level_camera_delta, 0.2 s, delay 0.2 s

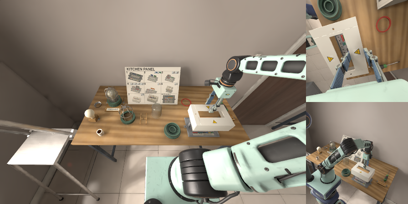R 355 503 384, 1 100 0, 0 0 100, 51. Base. Head 0 50. Camera 687, 0 77 64, 100 0 0

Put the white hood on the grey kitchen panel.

R499504500500500499491 B500500500
